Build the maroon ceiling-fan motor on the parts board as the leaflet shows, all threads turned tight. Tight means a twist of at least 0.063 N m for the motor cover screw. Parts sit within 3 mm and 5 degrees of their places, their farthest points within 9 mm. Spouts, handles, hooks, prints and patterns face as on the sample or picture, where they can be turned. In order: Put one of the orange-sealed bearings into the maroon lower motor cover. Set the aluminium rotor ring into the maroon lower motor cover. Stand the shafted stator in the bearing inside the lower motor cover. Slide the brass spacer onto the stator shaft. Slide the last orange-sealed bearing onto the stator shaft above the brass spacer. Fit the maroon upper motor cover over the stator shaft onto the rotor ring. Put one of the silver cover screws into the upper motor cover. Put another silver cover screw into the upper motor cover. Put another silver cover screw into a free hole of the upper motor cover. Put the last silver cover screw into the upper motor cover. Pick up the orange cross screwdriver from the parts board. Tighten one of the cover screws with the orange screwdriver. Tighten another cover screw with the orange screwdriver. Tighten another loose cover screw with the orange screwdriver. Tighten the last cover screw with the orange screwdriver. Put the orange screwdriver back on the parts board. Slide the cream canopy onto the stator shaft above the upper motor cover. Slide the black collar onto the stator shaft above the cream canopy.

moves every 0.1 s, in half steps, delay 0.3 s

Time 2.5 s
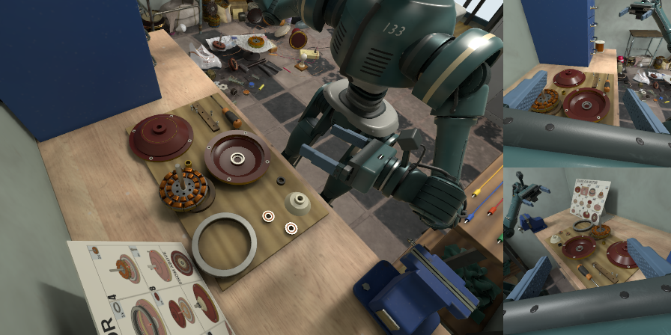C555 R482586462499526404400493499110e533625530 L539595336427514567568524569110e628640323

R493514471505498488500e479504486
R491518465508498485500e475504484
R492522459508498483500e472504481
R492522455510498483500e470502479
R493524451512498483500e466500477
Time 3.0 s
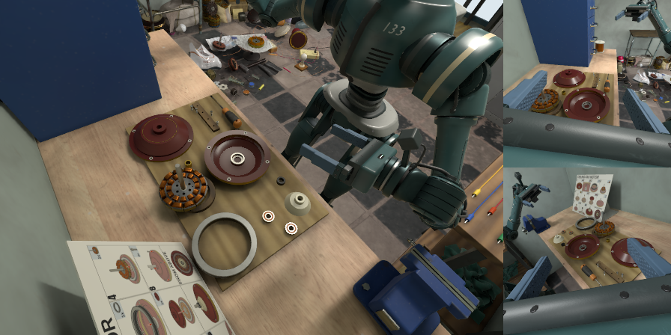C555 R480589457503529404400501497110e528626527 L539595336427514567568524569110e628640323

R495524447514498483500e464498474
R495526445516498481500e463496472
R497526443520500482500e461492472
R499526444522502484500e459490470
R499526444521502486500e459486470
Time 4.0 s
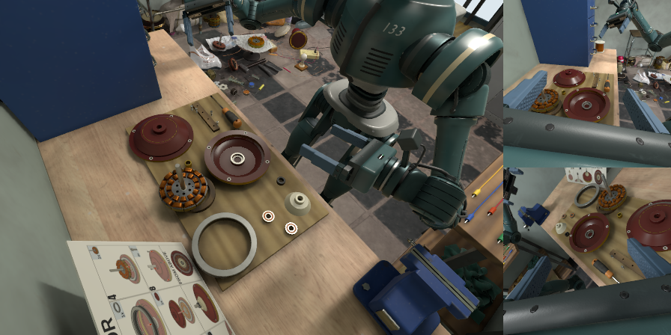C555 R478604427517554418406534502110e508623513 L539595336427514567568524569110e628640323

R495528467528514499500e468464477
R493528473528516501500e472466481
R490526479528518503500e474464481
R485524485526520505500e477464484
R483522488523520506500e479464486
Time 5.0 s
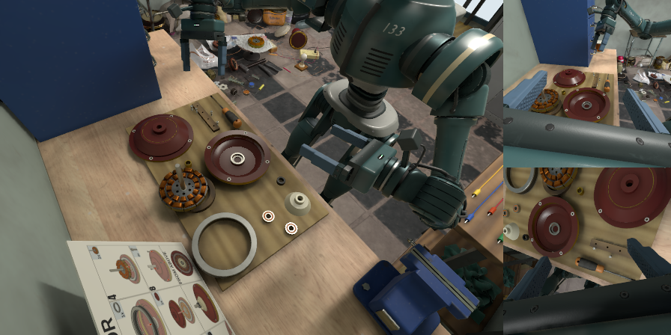C555 R473619411500588453415524546110e492605501 L539595336427514567568524569110e628640323

R479508510511518509500e494474497
R481506510511514509500e494478495
R483504508509512507500e496482500
R487504507507510507500e496484498
R489502507506508505500e498486500
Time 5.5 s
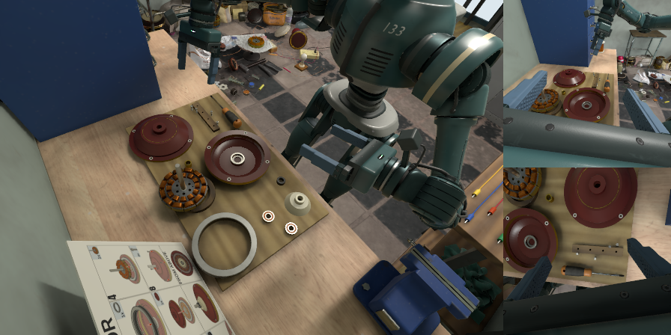C555 R467622413484593468424509564110e489597500 L539595336427514567568524569110e628640323

R493500505502506502500e500492502
R496500502e500496500
R498500500502500502500
R500500500
R502502500500500500500
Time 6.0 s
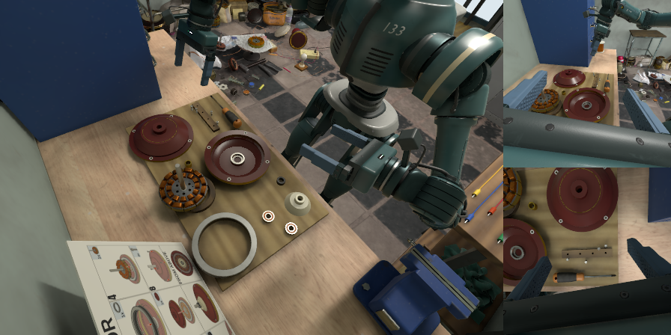C555 R464623415476594476430501571110e488593500 L539595336427514567568524569110e628640323

hold
R500496500 L500496500
R500480502500496500500 L498484500500498496500
R499468506500490500500 L496480498499494492460
R500478524500478500500 L487502493498486484460
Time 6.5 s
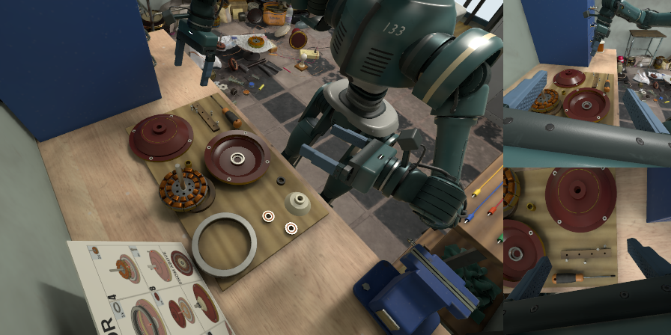C555 R464623415475594476430500571110e488592499 L539595336427514567568524569110e628640323

R498494542500468500500 L479530488496478478460
R497510554498464500500 L479540488497476474460
R499518556498464500500 L483540490497476472467
R499516550500468500500 L485542488497476472500
R498514540500474500500 L485546488497476472500
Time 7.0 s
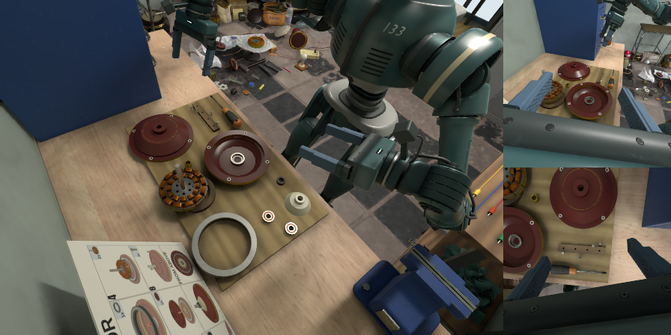C555 R463618420480594473419500559110e490591505 L536595335423524559563518575091e629636319

R497512530500484500500 L481552486497476474500
R498510524 L481554488497478474500
R499506514502498500500 L481556488497478472500e485494492
L481558486497476472500e480498496
L481560486497476472500
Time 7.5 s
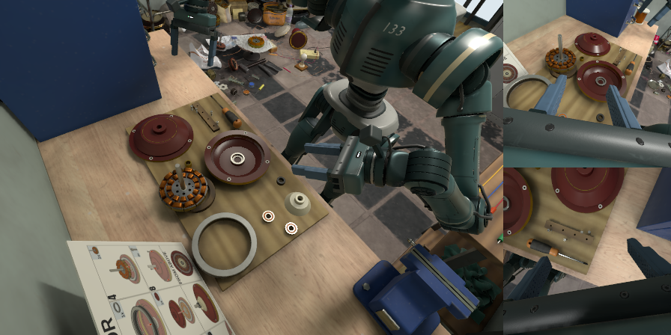C555 R463622433488594467407500536110e498589518 L531608332421546540547505588058e632631315

L483560488495476471500
L485556488495476473500
L487552489497476474500
L489550489497476472500
L489550489497476472500
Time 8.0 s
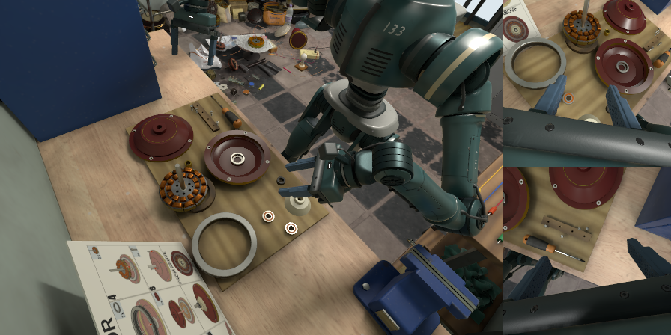C555 R463623434488594468406500535110e499589519 L526624328430568521527497596058e627630314

L491550491497478472500
L493552491497478472500
L493560491496478476500
L493564493496480478500
L496548496498486482500
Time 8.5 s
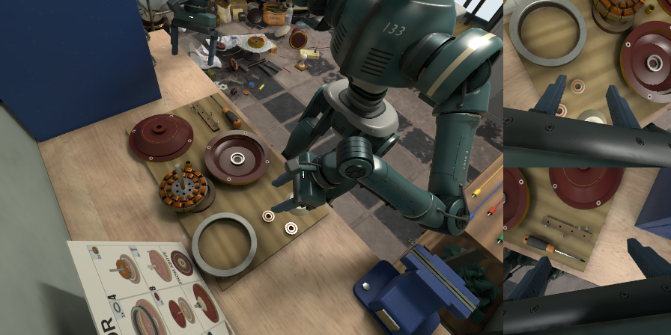C555 R463623434488594468406500535110e499589519 L523639325448585505504496600058e616629314

L500528498499490490500
L502516500
L502508500500500498500
hold
hold
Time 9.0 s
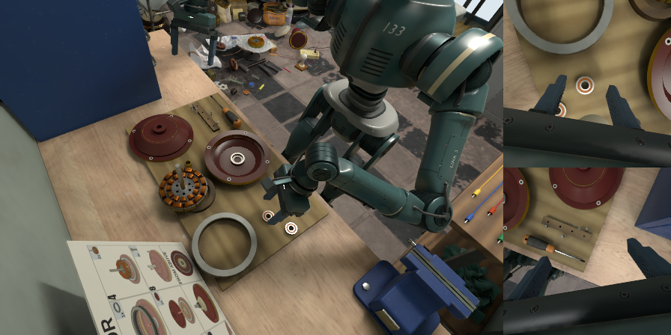C555 R463623434488594468406500535110e499589519 L521652324465594496487499599058e610631317

L500502500
L498512500
L498524500
L498524500498500500500e503514510
L500518502
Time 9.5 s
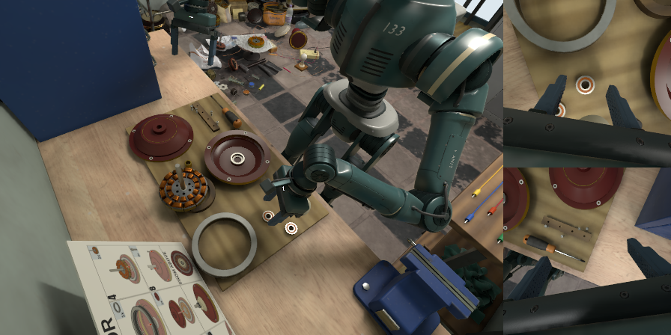C555 R463623434488594468406500535110e499589519 L521654324466594496487500599058e610631317

L500512502
L500506500
hold
L500500500
hold
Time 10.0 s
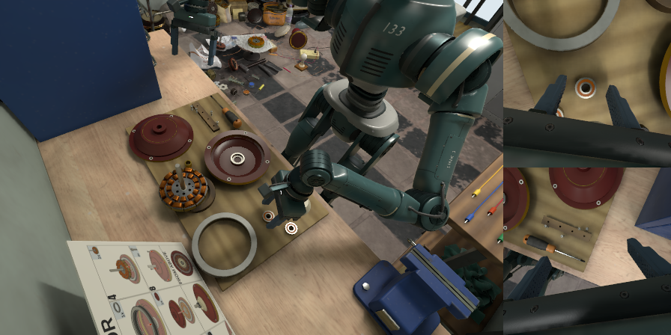C555 R463623435488594468406500535110e499589519 L521659324466594495487500599058e610633318

hold
L500506500
L500510500
L500512500502500500500
L500510500
L500506500
hold
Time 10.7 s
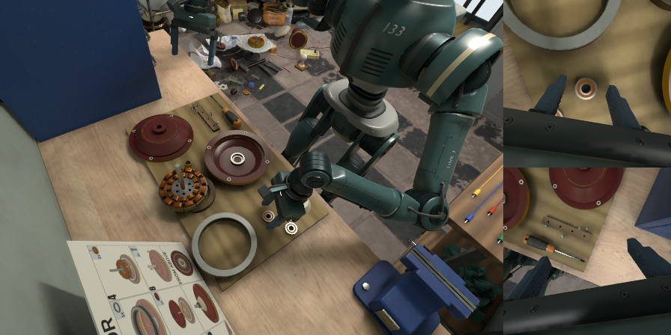C555 R463623434488594468406500535110e499589519 L521660324466594495487500599058e611634319

hold
L500500500500500498462
hold
hold
hold
hold
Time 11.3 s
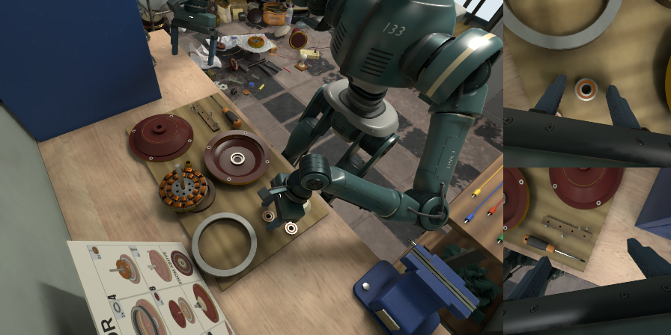C555 R463623434488594468406500535110e499589519 L521662324466594496486500599058e611634319

hold
hold
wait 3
L500480502
L497460510
L483450534500502500500
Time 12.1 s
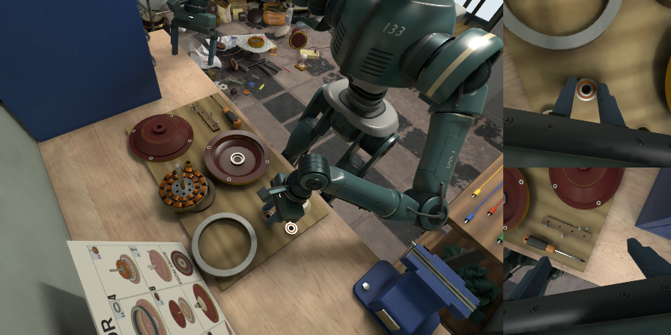C555 R463623434488594468406500535110e499589519 L521662324466594496487500599031e611634319

L470450561
L462460579500504500500e439482508
L458474584e437478510
L455482588500504502500e436476514
L457486590500504502500e436478522
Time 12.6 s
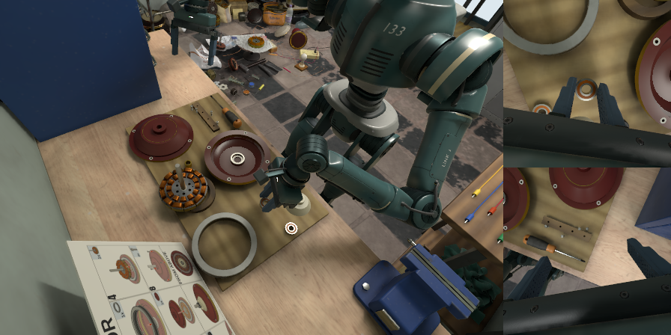C555 R463623434488594468406500535110e499589519 L518652331466594496488499599031e603632319

L457492590500504500500e435474524
L457502588500504500500e439480532
L462518577502504500500
L470532563502504500500
L484536539
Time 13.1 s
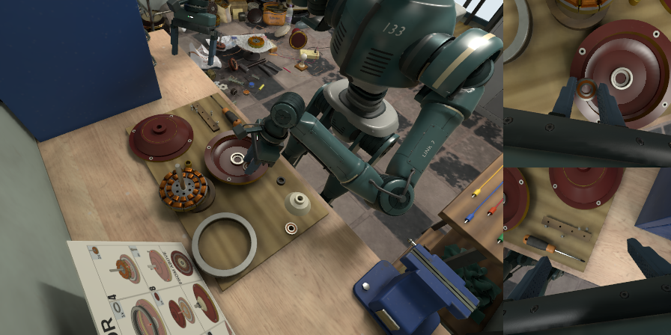C555 R463623434488594468406500535110e499589519 L506647356466594497491500600031e585625324

L494532516500502502500
L498520504
L500510498
hold
hold
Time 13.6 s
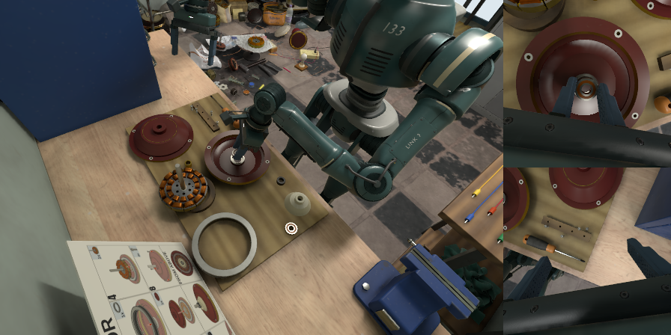C555 R463623434488594468406500535110e499589519 L499654370466594498494500600031e578627332

hold
L500508500
L502514502
L502514500
L500510500
L500506500
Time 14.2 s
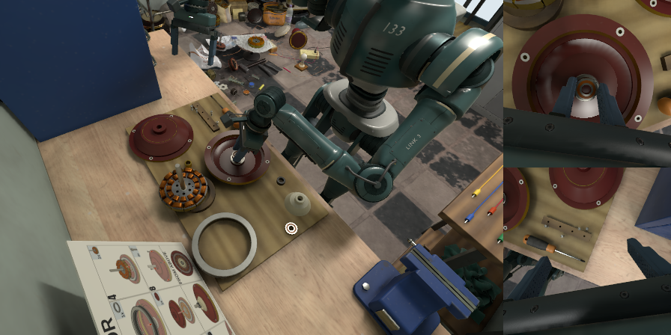C555 R463623434488594468406500535110e499589519 L499656370465594498494500600031e579627332

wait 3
L502500500
hold
hold
L500502500
L500506500
hold
hold
L500502500
L500500500
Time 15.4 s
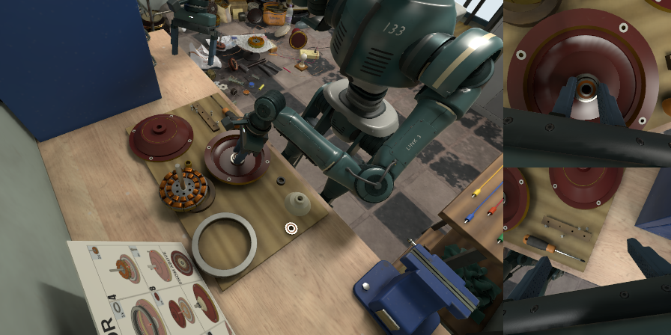C555 R463623435488594468406500535110e499589519 L499658370465594498494500600031e579628332

hold
hold
L500502500
L498506500
hold
L500506500
hold
hold
L502504500
L502500500
hold
hold
L500504500
L500506500
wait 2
L500504500
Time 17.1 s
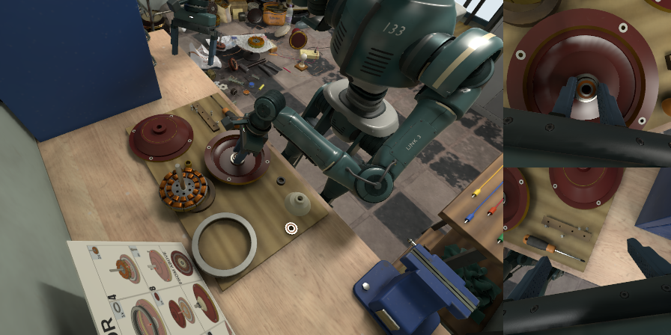C555 R463623435488594468406500535110e499589519 L499658370465594498494500600031e579628332

L500500500
hold
hold
L500504500
L500506500
L500508500
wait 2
L500502498
L500500498
L500498498
hold
L500502500
L500506500
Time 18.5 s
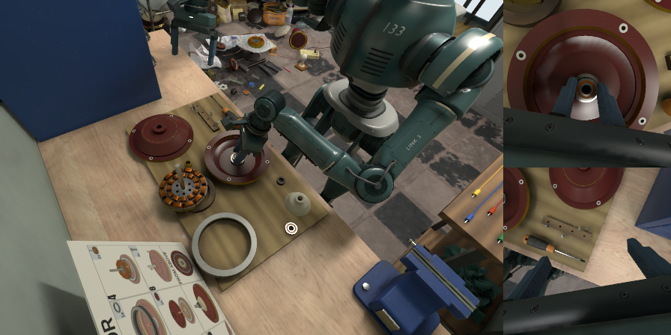C555 R463623434488594468406500535110e499589519 L499658370465594498494500600031e579628332

hold
hold
L500504500
L500500500
hold
hold
L500504500
L500506500
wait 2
L500506500500500500512
L500502500
L498492500
L496484500
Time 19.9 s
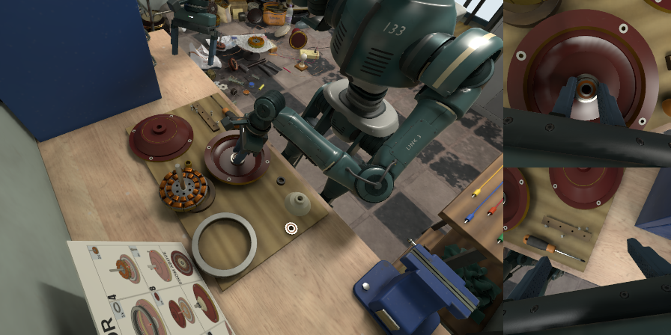C555 R463623435488594468406500535110e499589519 L499658370465594498494500600031e579628332

L494484499
L494488499
L498492500
L500498500
hold
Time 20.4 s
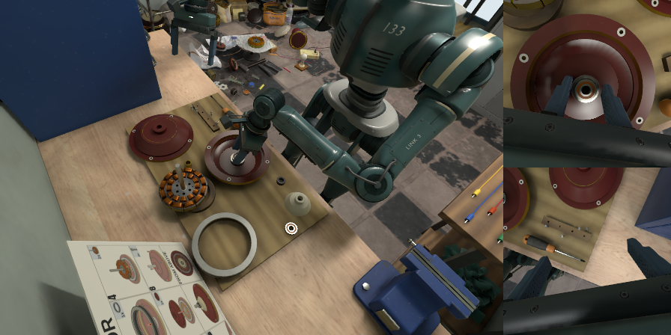C555 R463623435488594468406500535110e499589519 L498656370465594498494500600043e578627332

L500502500500500498476
hold
hold
hold
hold
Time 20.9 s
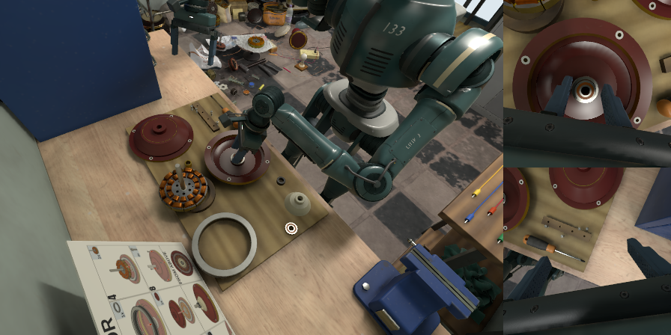C555 R463623434488594468406500535110e499589519 L498655370466594498494500600042e578627332

hold
hold
L500508500
L500518500
L500522500
L500524498
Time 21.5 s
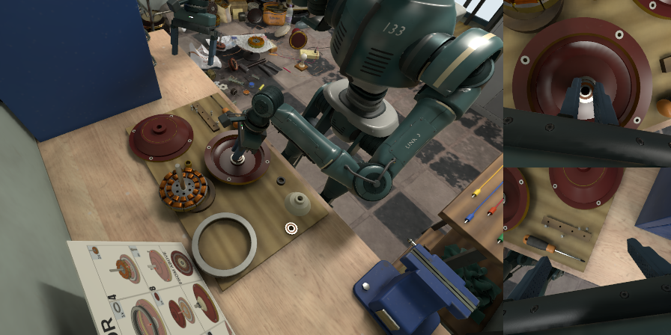C555 R463623434488594468406500535110e499589519 L498655370466594499494500600019e578626332

L500534498
L500538498
L502542498
L502548498
hold
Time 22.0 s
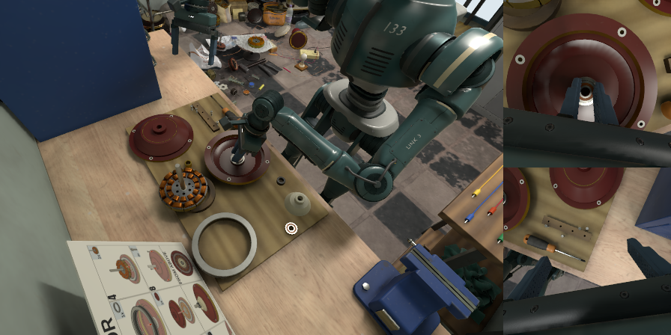C555 R463623435488594468406500535110e499589519 L498658370465594498495500600019e579628332

L502550498
L502550498501500494500
hold
L502546498
L502524498
L500502498501500494525
L500480498
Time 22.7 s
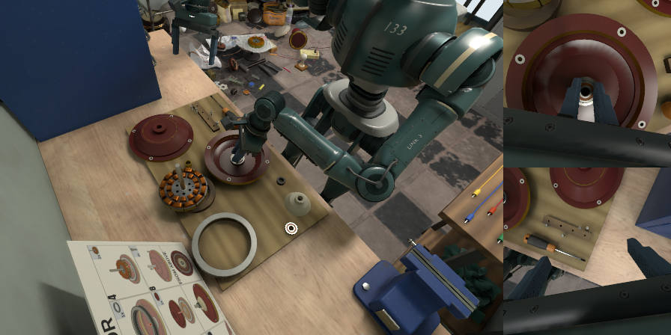C555 R463623435488594468406500535110e499589519 L498658370463593498495500600019e579628332

L500460496500498498517e490488501
L502444476500494496500
L503442450503492494500
L504456422503486492500
L505476406503484490500
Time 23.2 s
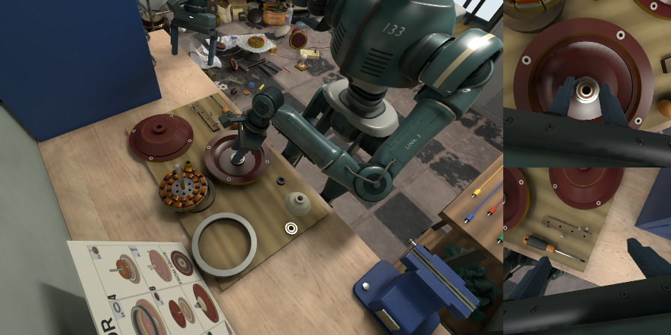C555 R463623434488594468406500535110e499589519 L498654370466594498494500600040e577626332

L506490400503484490500
L506496398503486492500
L506500398501486492500
L506498398501488492500
L506498398503488492500
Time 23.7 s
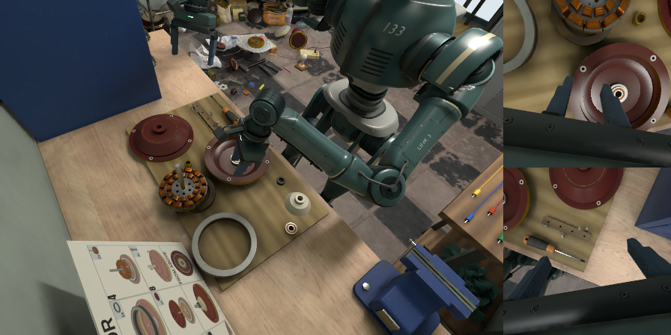C555 R463623434488594468406500535110e499589519 L499644348473596497481498598040e579619324

R500500500 L506498396503486492500e505482486
L506500398501486492500
L506502398501486492500
L506508400501486492500
L505520404501484490500
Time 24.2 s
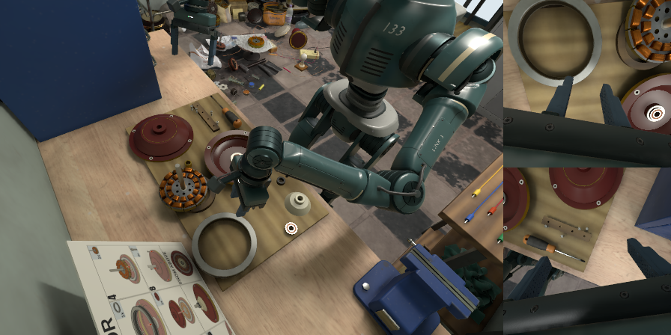C555 R463623434488594468406500535110e499589519 L501643320482598497469497595040e583613318

L506538420501484492500
L504552442501488492500
L501550468501492494500
L501536488500494498500
L500522496
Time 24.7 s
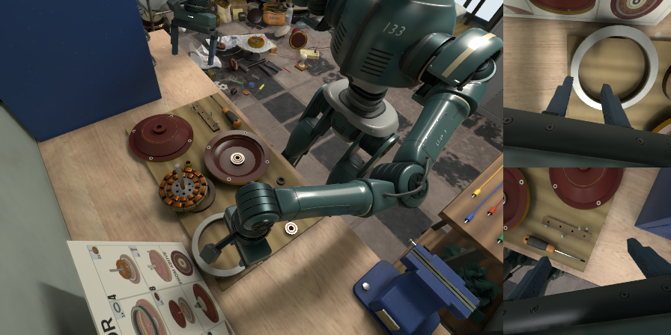C555 R463623434488594468406500535110e499589519 L503648293490599497455499589040e579605317

L500512500
hold
hold
hold
L500512500500500498500
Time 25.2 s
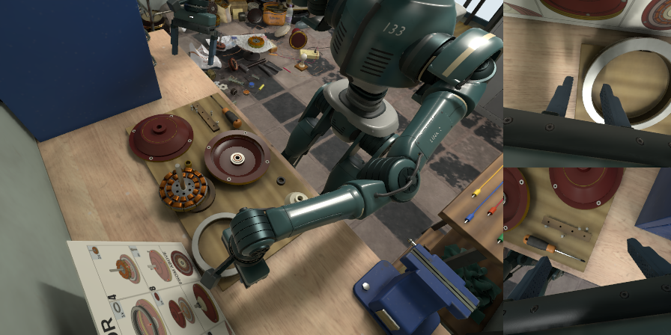C555 R463623434488594468406500535110e499589519 L503657289493600497451499587040e576605320

L500522500
L498524502
L500520500
L500512500
hold
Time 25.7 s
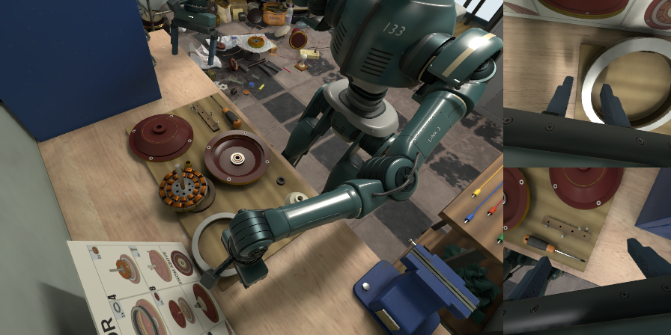C555 R463623434488594468406500535110e499589519 L503659289494600497451500587040e575606321

hold
L500500500500500500466
hold
hold
hold
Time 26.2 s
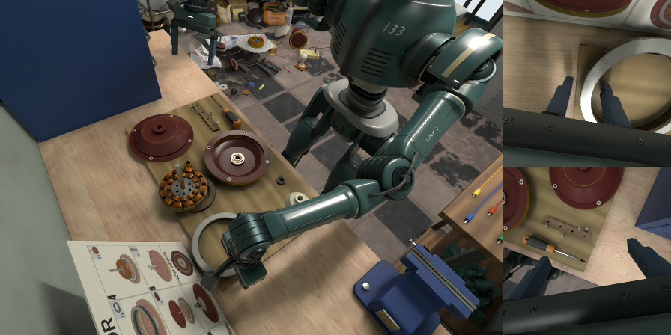C555 R463623434488594468406500535110e499589519 L503662289494600497451500587040e575607322

hold
hold
hold
L500498500500500500500
hold
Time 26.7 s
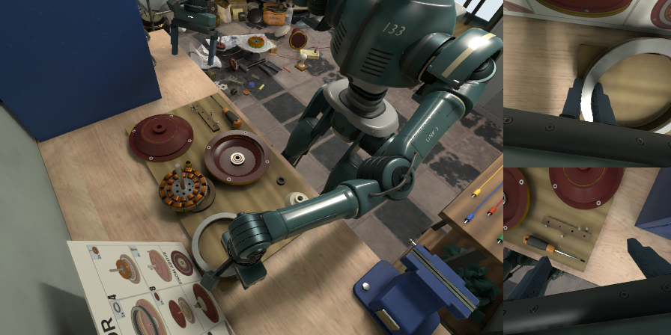C555 R463623434488594468406500535110e499589519 L503662289494600497451500587015e575607322

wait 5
L500484500
L500472500
L498464502
L498466502
L500472502
hold
hold
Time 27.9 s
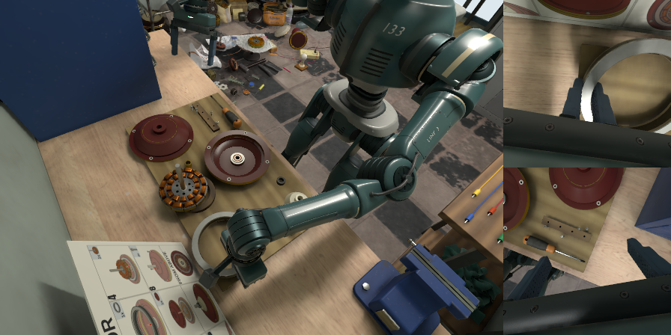C555 R462623434488594468406500535110e499589519 L503659289495600495451502587015e575605321

L500496502506500503500
hold
hold
hold
hold
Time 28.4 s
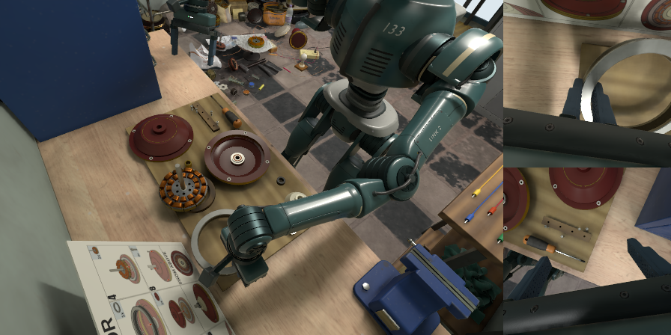C555 R462623434488594468406500535110e499589519 L503656289495600496451501587015e575604320

L500494504504500504500
hold
hold
hold
L499476508504502502500
L498456518504506502500
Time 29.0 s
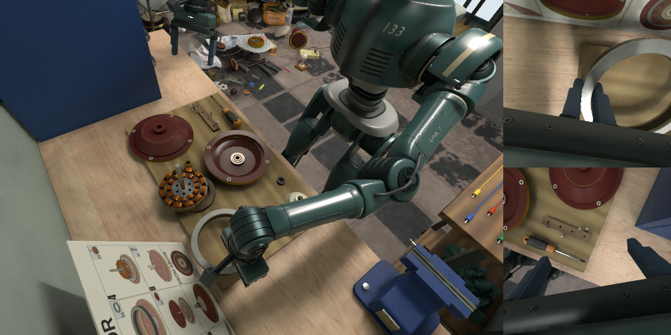C555 R463623434488594468406500535110e499589519 L503656289494600497451500587015e576605320

L500446546504512502500
L499450574504516502500
L497462592504518500500e508522503
L499472596504518500500
L498478600504518502500
